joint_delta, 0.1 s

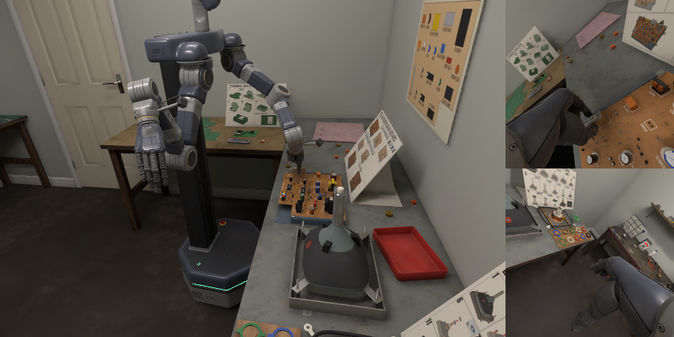R joints 97 37 -4 112 24 -115 -16, 131 -602 1057, 0 0 -100, 50 -86 0, 96, tips 15 -12 123, 21 106 124, 4 106 125, -13 107 122, -28 104 102. L joints -27 60 -78 36 49 -107 159, 440 -38 804, 1 2 -100, 9 -100 -2, 2, tips 15 -33 124, 16 -57 125, 7 -45 63, -10 -42 56, -22 -42 51. Torso joints 626. Base. Camera 601 -1248 1443, -27 85 -46, 96 27 -6

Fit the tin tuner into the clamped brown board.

L499498498497498504495498t502485495i503517493m500500500r500500500l500500500 B500500500
